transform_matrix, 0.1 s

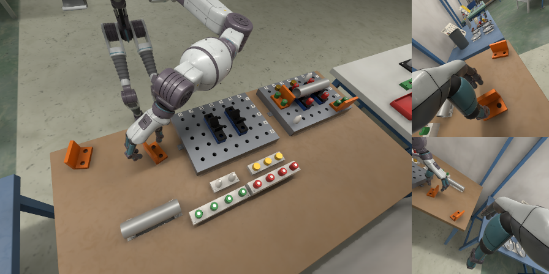R 543 -404 315, 0 0 -100, 100 0 0, 119, tips 21 -14 152, 30 130 154, 6 130 155. L 819 -61 87, 0 1 -100, -33 94 1, 66, tips 22 -15 153, 34 -101 155, 9 -102 155. Base. Camera 1169 -41 674, -45 27 -85, 38 92 9
right matrix: 0.000 1.000 0.001 0.543 1.000 0.000 -0.001 -0.404 -0.001 0.001 -1.000 0.315; gripper: 0.119; thumb: 0.021 -0.014 0.152; index: 0.030 0.130 0.154; middle: 0.006 0.130 0.155
left matrix: -0.945 -0.327 -0.001 0.819 -0.327 0.945 0.008 -0.061 -0.001 0.008 -1.000 0.087; gripper: 0.066; thumb: 0.022 -0.015 0.153; index: 0.034 -0.101 0.155; middle: 0.009 -0.102 0.155
base: 0.000 0.000 0.000

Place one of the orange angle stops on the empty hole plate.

right matrix: 0.000 1.000 0.002 0.543 1.000 0.000 0.000 -0.404 0.000 0.002 -1.000 0.316
left matrix: -0.946 -0.324 0.003 0.819 -0.324 0.946 0.000 -0.063 -0.002 -0.001 -1.000 0.080; gripper: 0.067
